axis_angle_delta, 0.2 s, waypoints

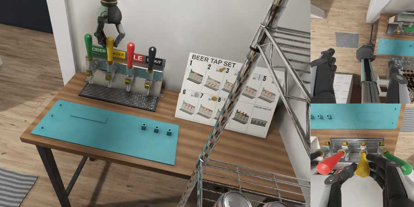R 649 -279 279, 0 -1 -100, -8 100 -1, 26, tips 0 -21 145, 23 18 146, 0 23 147, -23 18 146. L 537 145 543, 0 0 -100, 0 -100 0, 126, tips 0 76 145, 23 -74 147, 0 -74 147, -23 -74 147. Base. Camera -111 -552 671, 75 5 -66, 17 -98 12

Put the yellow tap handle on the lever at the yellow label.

right position: -0.1 0.0 0.0; rotation: -0.01 -0.01 -1.00 26.8; gripper: 1.1; thumb: 0.0 0.3 -0.1; index: 0.0 0.0 0.0; middle: 0.0 -0.6 -0.1; ring: 0.0 0.1 0.0
left position: 0.0 0.0 0.0
base: 0.0 0.0 0.0
